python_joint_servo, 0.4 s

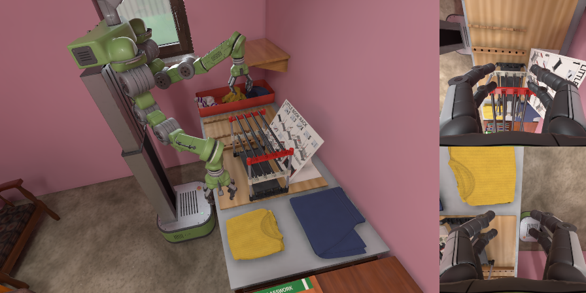R joints 56 -12 76 44 127 138 -111, 323 -562 240, 0 0 -100, -100 -3 0, 59, tips 19 -37 147, 18 38 147, -18 38 146, -18 -38 146. L joints -23 22 74 23 104 165 -49, 557 -5 400, 2 1 -100, 100 5 2, 60, tips 18 38 146, 18 -38 146, -18 -37 146, -18 38 147. Torso joints 831. Base. Camera 323 -1078 952, 4 75 -66, 98 -17 -13
right.servo_j([0.984, -0.203, 1.324, 0.766, 2.224, 2.410, -1.931])
right.gripper.move(0.059)
right.move_thumb(0.019, -0.037, 0.147)
right.move_index(0.018, 0.038, 0.147)
right.move_middle(-0.018, 0.038, 0.146)
right.move_ring(-0.018, -0.038, 0.146)
left.servo_j([-0.406, 0.390, 1.289, 0.402, 1.815, 2.881, -0.863])
left.gripper.move(0.060)
left.move_thumb(0.018, 0.038, 0.146)
left.move_index(0.018, -0.038, 0.146)
left.move_middle(-0.018, -0.037, 0.146)
left.move_ring(-0.018, 0.038, 0.147)
torso.move(0.831)
base.move(0.000, 0.000, 0.000)

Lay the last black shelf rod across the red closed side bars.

finish()
